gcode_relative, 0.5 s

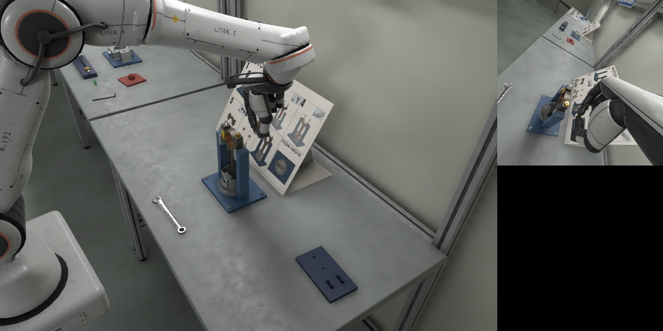R 660 3 238, 1 -1 -100, 38 93 -1, 0, tips 25 51 155, 26 79 157, 9 63 92, -14 60 82, -31 58 75. Base. Camera 127 -633 778, 49 62 -62, 78 -62 0

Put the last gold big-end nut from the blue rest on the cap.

G91 G1 X-14.5 Y90.4 Z3.0 A0.0 B-0.3 C13.0 S0.0
